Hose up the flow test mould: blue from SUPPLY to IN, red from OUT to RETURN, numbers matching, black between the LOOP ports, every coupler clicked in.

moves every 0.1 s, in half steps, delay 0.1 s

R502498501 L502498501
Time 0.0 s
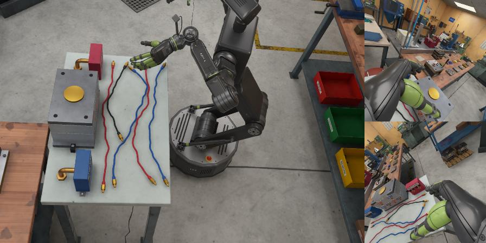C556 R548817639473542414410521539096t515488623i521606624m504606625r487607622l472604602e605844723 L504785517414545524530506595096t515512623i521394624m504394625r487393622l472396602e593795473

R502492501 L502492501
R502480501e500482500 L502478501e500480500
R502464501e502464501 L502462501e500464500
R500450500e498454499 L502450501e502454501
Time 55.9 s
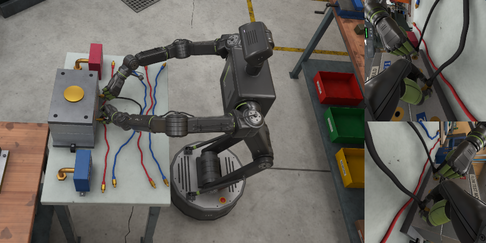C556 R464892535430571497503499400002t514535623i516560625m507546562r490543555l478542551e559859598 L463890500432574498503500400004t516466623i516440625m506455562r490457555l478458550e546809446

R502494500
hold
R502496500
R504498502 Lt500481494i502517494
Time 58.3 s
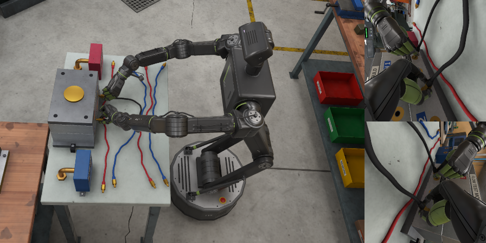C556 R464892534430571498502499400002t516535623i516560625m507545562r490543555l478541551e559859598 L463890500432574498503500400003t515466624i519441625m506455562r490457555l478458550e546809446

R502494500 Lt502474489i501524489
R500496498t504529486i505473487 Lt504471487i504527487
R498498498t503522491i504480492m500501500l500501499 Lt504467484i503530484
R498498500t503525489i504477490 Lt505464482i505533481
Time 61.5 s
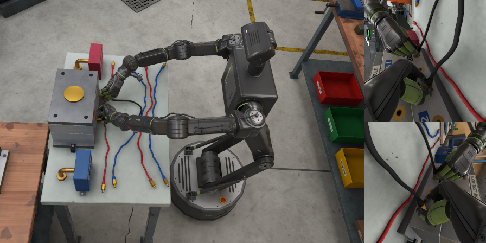C556 R462891534427569497503499400001t524537623i516560625m507546562r490543555l478542551e558859595 L460889501429570499501501400003t520466623i517441625m506455563r490457555l478458550e546814447

R466492505 L470496489t501465483
hold
R470492505
R482496503 L484500491
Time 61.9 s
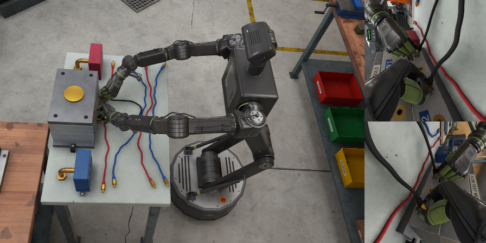C556 R461891534427568497504500400001t525537623i516560625m507546562r490543555l478542551e557858595 L460889500429571500501501400002t521465623i517441625m506455563r490457555l478458550e546814448

R492498502 L496502494
R494498502 L496502496
hold
L494500494500498502500
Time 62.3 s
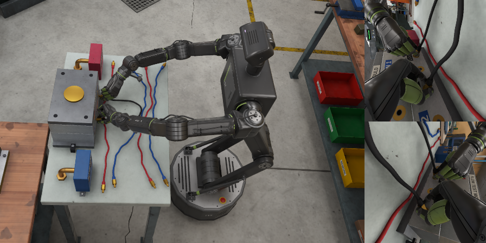C556 R462891534426568497503499400001t524537623i516560625m507546562r490543555l478542551e559859597 L460890500429570499502500400003t520465623i516441625m506455563r490457555l478458550e546813445

hold
hold
R494494502
R496494502
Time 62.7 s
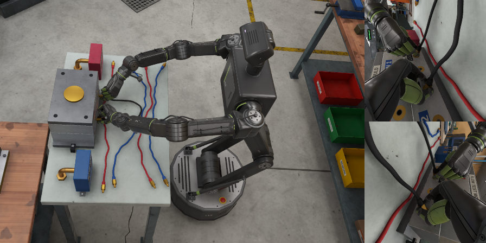C556 R462891534426568497503499400001t523537623i516561625m507546562r490543555l478542551e559860597 L460890500428570499502501400003t520465623i516441625m506455563r490457555l478458550e546814444

R500494502
R504492502
hold
R500494502
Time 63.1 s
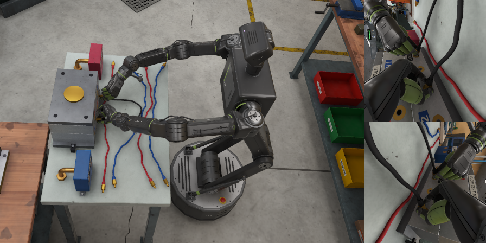C556 R462891534426567497503499400001t523537623i516561625m507546562r490543555l478542551e559860598 L460890500428570499502501400002t520465623i516441625m506455563r490457555l478458550e547813444

R496494500
R494494500
R494494502
R492494502
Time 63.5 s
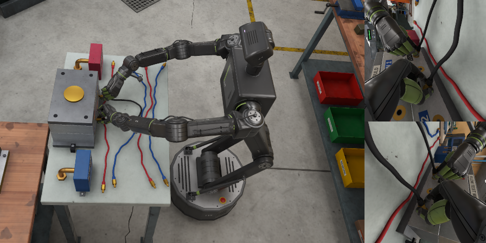C556 R462891534426567497503499400001t524537623i516561625m507546562r490543555l478542551e559860597 L460890500428570499502501400002t520465623i516441625m506455563r490457555l478458550e547814444

hold
hold
R498494502500500500500
R500494502500496498500
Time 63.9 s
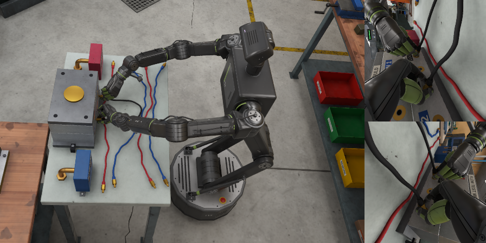C556 R462891534426568497503499400001t524537623i516561625m507546562r490543555l478542551e559860597 L460890500428570499502501400002t520465623i516441625m506455563r490457555l478458550e547814444

R500494504500492492500
R500492506501488488500
R500492506501488488500
R498494504500490492500
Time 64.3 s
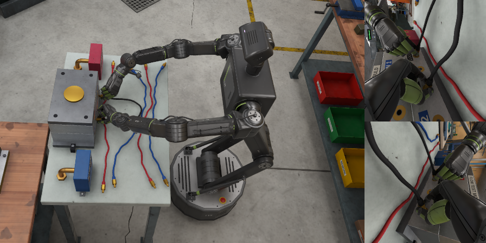C556 R462890534432573492511499401001t524537623i516561625m507546562r490543555l478542551e556857596 L460890500428570499502501400002t520465623i516441625m506455563r490457555l478458550e547813444

R496494502500494496500 Lt502465483
hold
R492494500
R490496500
